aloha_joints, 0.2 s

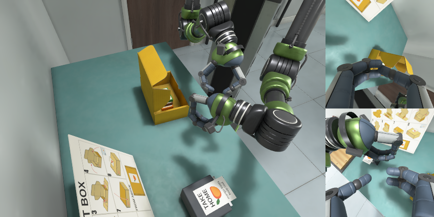R joints -39 3 128 19 -67 114, 494 107 289, 70 19 -69, 10 -98 -18, 29, tips 0 -25 130, 12 21 131, -12 20 131. L joints 6 21 89 89 -102 104, 573 70 243, 0 -71 -71, -12 -70 70, 0, tips 0 5 128, 12 -4 130, -12 -3 130. Torso joints 646. Base. Camera 920 190 714, -52 -34 -78, -57 82 2
[0.113, 0.359, 1.559, 1.548, -1.775, 1.819, 0.00, 0.000, 0.005, 0.128, 0.012, -0.004, 0.130, -0.012, -0.003, 0.130, -0.684, 0.049, 2.232, 0.335, -1.178, 1.982, 0.23, 0.000, -0.025, 0.130, 0.012, 0.021, 0.131, -0.012, 0.020, 0.131, 0.646, 0.000, 0.000, 0.000]

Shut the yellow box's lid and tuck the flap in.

[0.113, 0.360, 1.558, 1.547, -1.775, 1.819, 0.00, 0.000, 0.005, 0.128, 0.012, -0.003, 0.130, -0.012, -0.003, 0.130, -0.686, 0.043, 2.232, 0.337, -1.170, 1.980, 0.15, 0.000, -0.019, 0.130, 0.012, 0.016, 0.131, -0.012, 0.015, 0.131, 0.646, 0.000, 0.000, 0.000]
